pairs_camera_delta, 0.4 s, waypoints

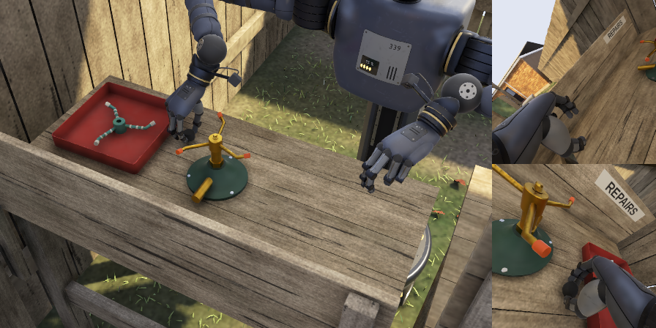R -148 -79 1414, -1 70 71, -71 50 -50, 25, tips 15 26 124, 24 66 125, 6 65 125, -10 40 63, -21 39 57. L 257 34 1066, -27 82 51, 78 -12 61, 44, tips 15 -18 124, 24 -76 125, 6 -76 126, -10 -40 66, -22 -39 60. Camera 980, 1 -70 -71

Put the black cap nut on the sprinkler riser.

R: position x=+4 y=-50 z=-55 rotation rx=+0.4 ry=-23.7 rz=-23.8 grip=-16 thumb thumb_x=+1 thumb_y=+15 thumb_z=-4 index index_x=-1 index_y=-8 index_z=-2 middle middle_x=+0 middle_y=-8 middle_z=-3 ring ring_x=+0 ring_y=+0 ring_z=-4 little little_x=+0 little_y=+0 little_z=-3 | L: position x=+0 y=+0 z=+0 grip=-1 thumb thumb_x=+0 thumb_y=+0 thumb_z=+0 index index_x=+0 index_y=+1 index_z=+0 middle middle_x=+0 middle_y=-1 middle_z=+0 ring ring_x=+0 ring_y=+0 ring_z=+0 little little_x=+0 little_y=+0 little_z=-1
